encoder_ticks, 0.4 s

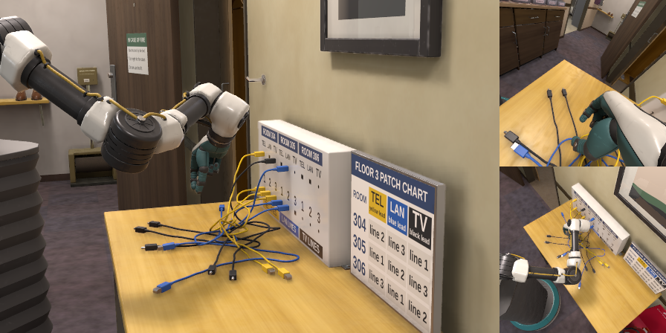R joints 7 55 101 89 -81 -35, 401 -365 134, -17 15 -97, 65 76 0, 16, tips 15 25 124, 15 68 125, 7 44 74, -10 40 66, -22 39 59. Torso joints 444. Base. Camera -933 -1306 496, 84 50 -19, 51 -86 -2
2125,2675,3201,3058,1129,1655,16,15,25,124,15,68,125,7,44,74,-10,40,66,-22,39,59,444,0,0,2048

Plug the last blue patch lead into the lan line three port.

1995,2742,3149,3223,1217,1663,16,15,25,124,15,68,125,6,43,74,-10,40,66,-21,39,59,444,0,0,2048
